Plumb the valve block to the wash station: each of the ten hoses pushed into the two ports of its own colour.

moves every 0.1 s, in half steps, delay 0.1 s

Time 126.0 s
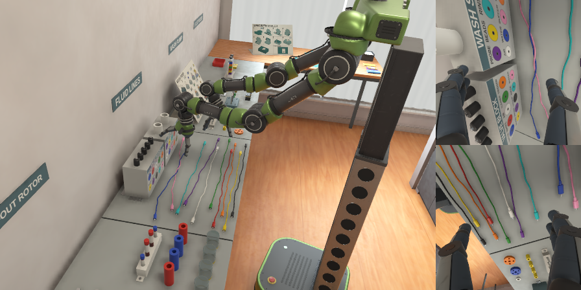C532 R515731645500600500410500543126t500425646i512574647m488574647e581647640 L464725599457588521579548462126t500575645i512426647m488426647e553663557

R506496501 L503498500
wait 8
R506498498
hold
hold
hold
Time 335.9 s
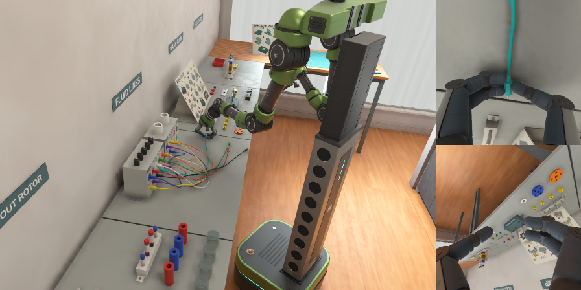C532 R606706735460588526424484436047t500467630i512532631m488531630e657695647 L500765684499599512400498503005t500511628i512489630m488489630e561692603

L496460488500492500500t500482487i500518488
L485430471500478497500
L472406448502462496500
L457398424501442494500
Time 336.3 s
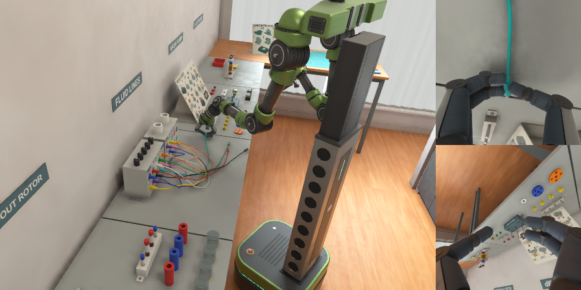C532 R606706735460588526424484436047t500467630i512532631m488531630e657695647 L499760682499599512400499499002t500508625i512489630m488489630e561692602

L446402403501428492500
L442420388500418490500
L441440378501414489500
L445458373503412490500
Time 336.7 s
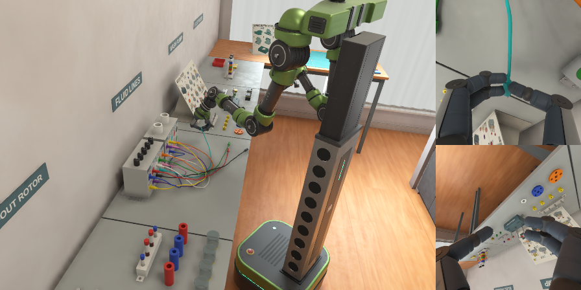C532 R606706735460588526424484436047t500467630i512532631m488531630e657695647 L492745669498599513406503465002t500508625i512489630m488489630e560693599

L448472367504412492500
L450484366505412491500
L452490369505412491500
L450496386505418493500
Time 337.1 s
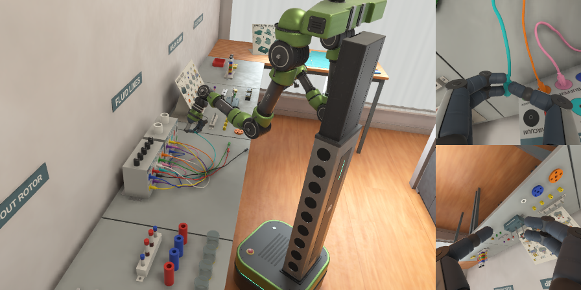C532 R606706735460588526424484436047t500467630i512532631m488531630e657695647 L483740650497599514433509426002t500508625i512489630m488489630e558693595

L448500409505426496500
L448500441503442498500
L451500467503458498500
L466500486
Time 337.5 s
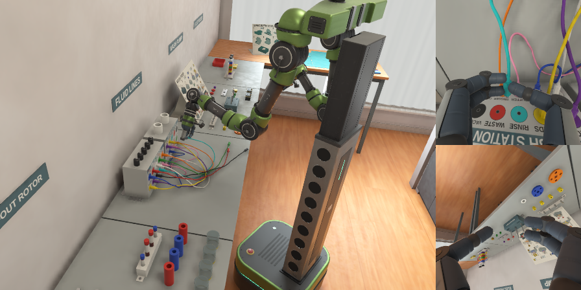C532 R606706735460588526424484436047t500467630i512532631m488531630e657695647 L475740634494599516469513406002t500508625i512489630m488489630e554693593

hold
hold
hold
hold
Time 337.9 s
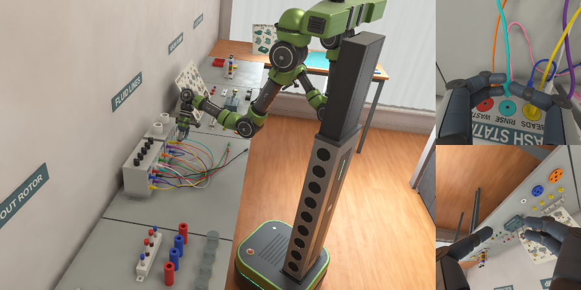C532 R606706735460588526424484436047t500467630i512532631m488531630e657695647 L470740633494598516478514403002t500508625i512489630m488489630e550691594

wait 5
L503498500
hold
hold
hold
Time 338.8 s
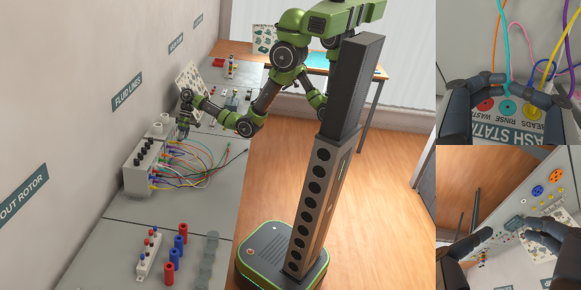C532 R606706735460588526424484436047t500467630i512532631m488531630e657695647 L470740633493598516479514403002t500508625i512489630m488489630e550691594

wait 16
L486498498
L470498498
L462498500
L463500501
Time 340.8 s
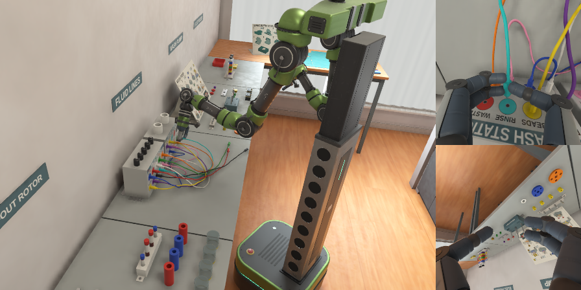C532 R606706735460588526424484436047t500467630i512532631m488531630e657695647 L469740633493598516479514403002t500508625i512489630m488489630e549691595

L470498504
L474498503500498500500
L474496503499498498500
L470496504499498496500
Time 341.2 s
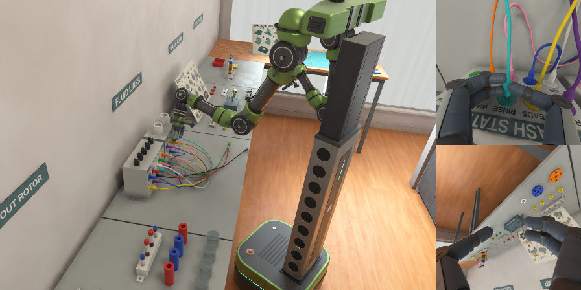C532 R606706735460588526424484436047t500467630i512532631m488531630e657695647 L463740633494599516479514403002t500508625i512489630m488489630e544689597

L463496504499498496500
L458494505
L460494504502498499500
L470494504
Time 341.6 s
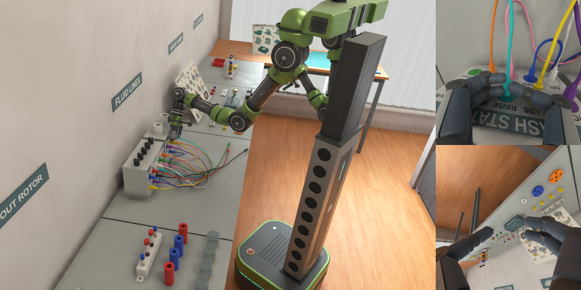C532 R607706735460588526424484437047t500467630i512532631m488531630e657695647 L461740634497599515480514403002t500508625i512489630m488488630e540687599

L478496502501498504500
L490496500502500506500
L497496500501500507500
L504496499502500506500
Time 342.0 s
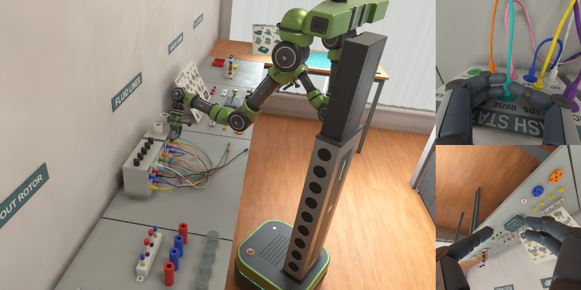C532 R607706735460588526424484436047t500467630i512532631m488531630e657695647 L461740634496599515480514403002t500508625i512489630m488488630e540687599

L504496499
L503496498
hold
hold
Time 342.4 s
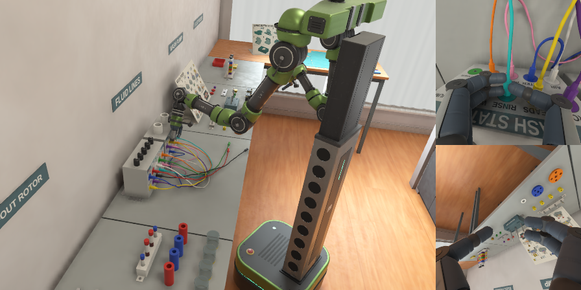C532 R605706735460588526424484436047t500467630i512532631m488531630e657695647 L461740634494599516479514403002t500508625i512490630m488488630e542688597

hold
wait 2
Lt500488492i500513492m500514492
Lt500499500i500502497m500504497
Lt500508504i500495500m500496500
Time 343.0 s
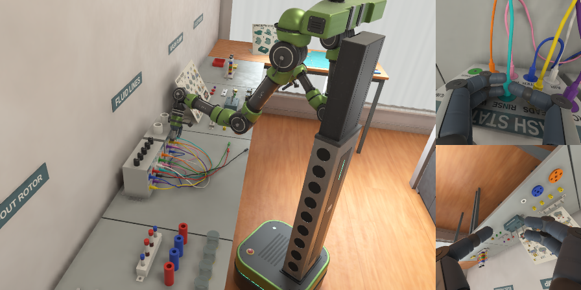C532 R606706735460588526424484436047t500467630i512532631m488531630e657695647 L461740634494599516479514403002t500508625i512490630m488488631e542688597

Lt500510504i500494500m500495500
Lt500510504i500494501m500495500
Lt500505502m500497500
Lt500502501i500499500m500499500
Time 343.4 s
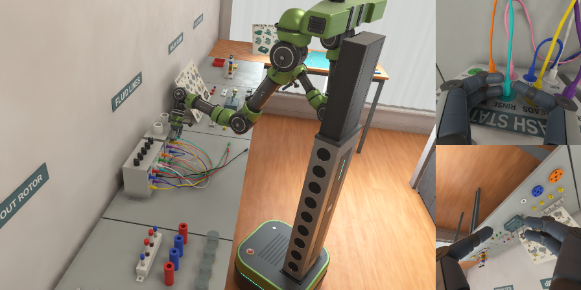C532 R606706735460588526424484436047t500467630i512532631m488531630e657695647 L461740633494599516479514403013t500516629i512485630m488485631e542688597

L502498499
L508484497500502500500t500501500
L516468498500506500500
L534460498498520501500
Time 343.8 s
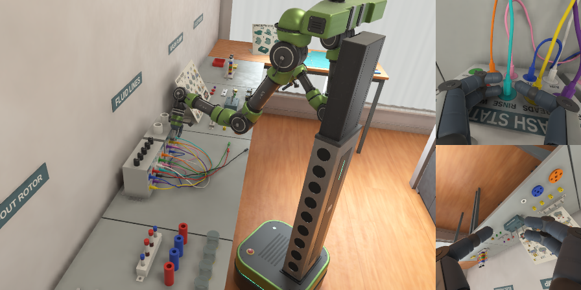C532 R606706735460588526424484436047t500467630i512532631m488531630e657695647 L462739633494599516479514403018t500518630i512483631m488483631e543688597

L554464503497534502500t500499500
L582474519495554504500
L604484540495568504500
L623494561494580505500
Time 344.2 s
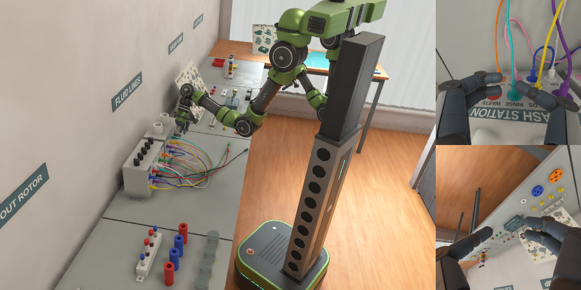C532 R606706735460588526424484436047t500467630i512532631m488531630e657695647 L470734635496599515460512409018t500518630i512483631m488483631e549691595

L631504572494584505500
L637512575495586507500
L639518576496588508500
L640524573498588507500
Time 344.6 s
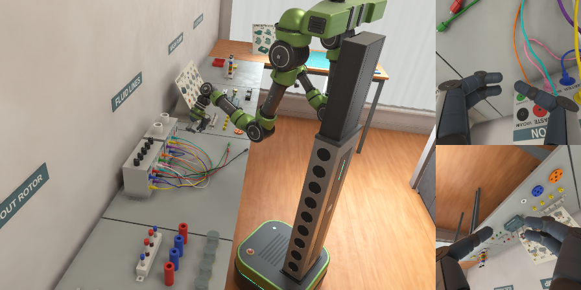C532 R606706735460588526424484437047t500467630i512532631m488531630e657695647 L490734646499599513424507435017t500518630i512483631m488483631e562695591

L638530571499588508500
L639542568501588507500
L638554567502588509500
L631566562503584508500
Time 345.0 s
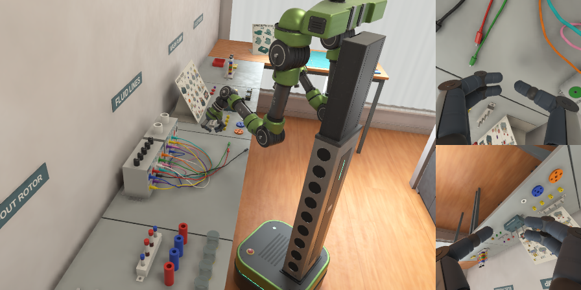C532 R606706735460588526424484436047t500467630i512532631m488531630e657695647 L512740658500599511403502478017t500518630i512483631m488483631e572696583

L620574555502576506500
L595568542504560505500
L569556529502542503500
L539534517503524500500
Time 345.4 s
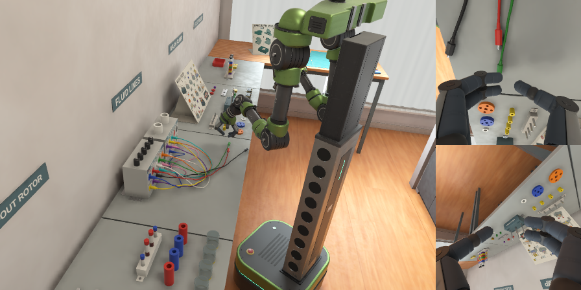C532 R606706735460588526424484436047t500467630i512532631m488531630e657695647 L530750666501599512401499517017t500518630i512483631m488483631e577697576

L521518507
hold
hold
hold
